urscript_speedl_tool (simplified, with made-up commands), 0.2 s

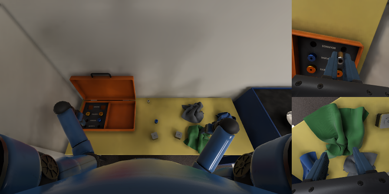R 387 755 216, 4 99 14, -96 0 29, 58. L -435 789 293, 1 100 0, -100 1 0, 18. Base. Head 0 57. Camera 887, 0 84 54, 100 0 0

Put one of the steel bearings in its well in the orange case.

right: speedl(in_tool([0.000, 0.000, 0.000, 0.00, 0.00, 0.00]), a=5)
right: rq_move(96)
left: speedl(in_tool([-0.022, 0.039, 0.089, 0.00, 0.00, 0.00]), a=5)
left: rq_move(221)
set_base([0.000, 0.000, 0.00])
set_head([0.00, 0.00])
